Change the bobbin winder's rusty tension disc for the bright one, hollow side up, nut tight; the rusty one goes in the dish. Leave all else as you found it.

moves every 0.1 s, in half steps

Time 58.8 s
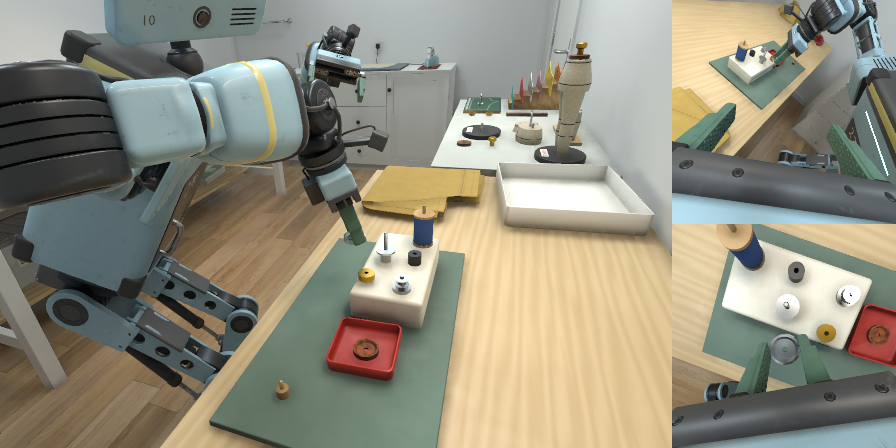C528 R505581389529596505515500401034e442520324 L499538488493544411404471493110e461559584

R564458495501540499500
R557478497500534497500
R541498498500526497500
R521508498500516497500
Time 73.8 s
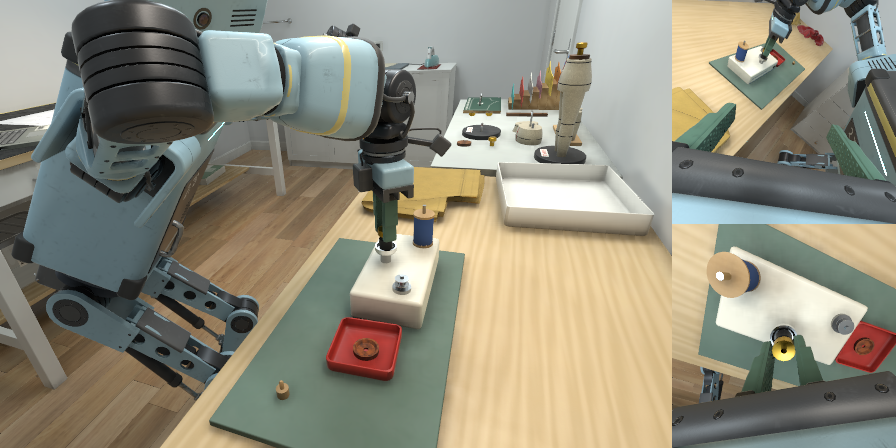C528 R515582388501600500514500401025e458511338 L499538488493544411404472493110e461559584

R500504500501616501500
R500504500501616501500
R500504500501616501500
R500504500503618500500
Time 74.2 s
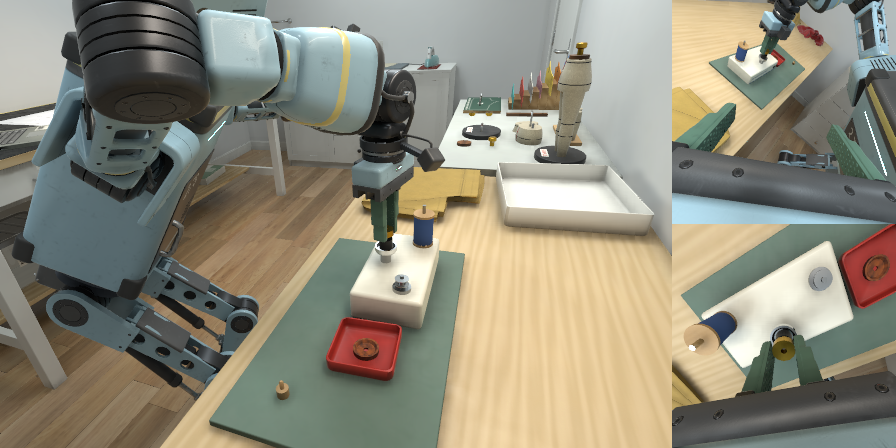C528 R515582388500600499434500425025e458506341 L499538488493544411404471493110e461559584

R500504500503618500500
R500504500503616500500
R500504500503616500500
R499504501503616500500
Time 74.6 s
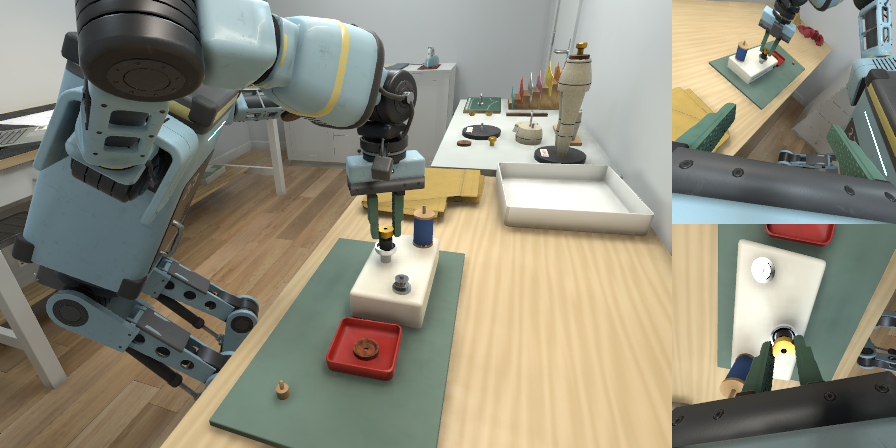C528 R515582388500600500400500503025e457501344 L499538488493544411404471493110e461559584

R499504501503616500500
R499504501501616501500
R499504501501616501500
R499504501501616501500e496464535
